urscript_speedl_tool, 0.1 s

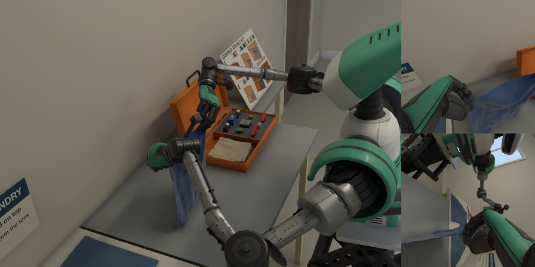R -42 769 1340, -46 78 -43, 45 -21 -87, 0, tips 16 43 122, 23 55 124, 6 54 123, -10 43 56, -22 42 51. L -145 773 1127, 11 87 48, 89 12 -43, 0, tips 17 -43 122, 23 -56 124, 6 -54 124, -10 -43 56, -22 -42 51. Base. Camera 1838, -3 51 86, 100 6 0

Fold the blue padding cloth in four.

speedl(in_tool([0.080, 0.057, 0.031, 0.12, -0.04, -0.05]), a=5) # right
rq_move(255) # right
set_thumb([0.000, 0.000, 0.000]) # right
set_index([0.000, 0.000, 0.000]) # right
set_middle([0.000, 0.000, 0.000]) # right
set_ring([0.000, 0.000, 0.000]) # right
set_little([0.000, 0.000, 0.000]) # right
speedl(in_tool([-0.019, 0.095, 0.041, 0.17, 0.08, 0.09]), a=5) # left
rq_move(255) # left
set_thumb([0.000, 0.000, 0.000]) # left
set_index([0.000, 0.000, 0.000]) # left
set_middle([0.000, 0.000, 0.000]) # left
set_ring([0.000, 0.000, 0.000]) # left
set_little([0.000, 0.000, 0.000]) # left
set_base([0.000, 0.000, 0.00])
